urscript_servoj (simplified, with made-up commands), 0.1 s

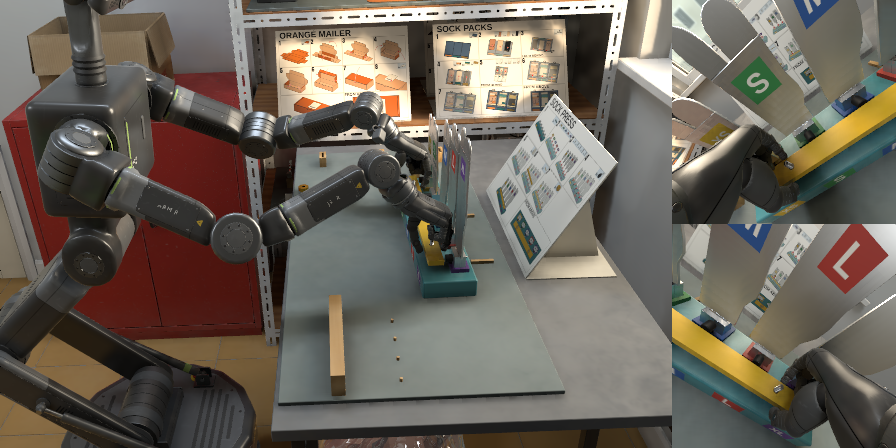R joints 63 8 -29 59 18 -73 20, 709 -153 77, 4 0 -100, 100 1 4, 22, tips 15 21 124, 16 72 126, 6 44 68, -10 42 61, -22 40 54. L joints 63 9 -31 60 18 -75 23, 704 149 77, 3 0 -100, -100 -2 -3, 22, tips 15 -21 124, 16 -73 126, 7 -43 70, -10 -41 61, -22 -40 56. Torso joints 254. Base. Camera 514 -1359 807, 0 88 -48, 100 -2 -4
right: servoj([1.1069, 0.1479, -0.4989, 1.0255, 0.3111, -1.2789, 0.3404])
right: rq_move(197)
right: set_thumb([0.015, 0.021, 0.124])
right: set_index([0.016, 0.072, 0.126])
right: set_middle([0.006, 0.044, 0.068])
right: set_ring([-0.010, 0.042, 0.061])
right: set_little([-0.022, 0.040, 0.054])
left: servoj([1.1066, 0.1547, -0.5330, 1.0485, 0.3081, -1.3033, 0.3956])
left: rq_move(197)
left: set_thumb([0.015, -0.021, 0.124])
left: set_index([0.016, -0.073, 0.126])
left: set_middle([0.007, -0.043, 0.070])
left: set_ring([-0.010, -0.041, 0.061])
left: set_little([-0.022, -0.040, 0.056])
set_torso([0.254])
set_base([0.000, 0.000, 0.0000])

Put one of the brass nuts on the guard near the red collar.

right: rq_move(195)
right: set_index([0.015, 0.072, 0.126])
right: set_middle([0.006, 0.044, 0.072])
right: set_ring([-0.010, 0.041, 0.064])
right: set_little([-0.021, 0.040, 0.058])
left: servoj([1.1052, 0.1550, -0.5333, 1.0505, 0.3074, -1.3038, 0.3966])
left: rq_move(196)
left: set_index([0.016, -0.072, 0.126])
left: set_middle([0.007, -0.043, 0.074])
left: set_ring([-0.010, -0.041, 0.063])
left: set_little([-0.022, -0.040, 0.058])
